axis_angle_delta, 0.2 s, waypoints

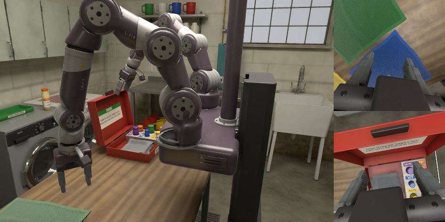R 558 -368 336, 44 0 -90, 1 -100 1, 94. L 349 299 197, 10 -9 -99, -66 -75 1, 62. Base. Camera -116 814 623, 31 -91 -29, -94 -33 1

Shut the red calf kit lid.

right position: 4.0 -0.8 1.9; rotation: 0.01 -1.00 0.00 7.2; gripper: 9.4
base: 0.0 0.0 0.0
